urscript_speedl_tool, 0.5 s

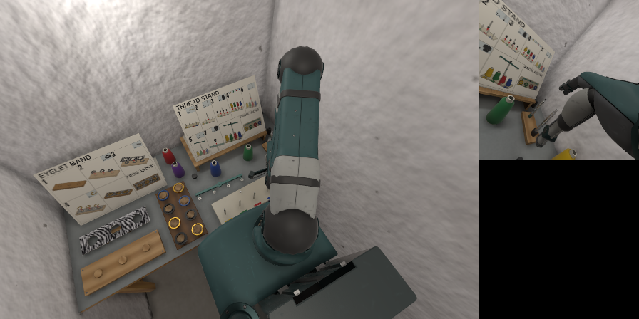R 128 777 508, 2 88 48, 13 -48 87, 96, tips 15 -12 123, 21 106 124, 4 106 125. Base. Camera 1021, 0 86 52, 100 0 0

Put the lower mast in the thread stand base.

speedl(in_tool([-0.024, 0.044, 0.038, 0.16, -0.04, 0.03]), a=5)
rq_move(58)
set_thumb([0.000, 0.034, 0.003])
set_index([0.000, -0.033, 0.004])
set_middle([0.000, -0.029, 0.000])
set_base([0.000, 0.000, 0.000])
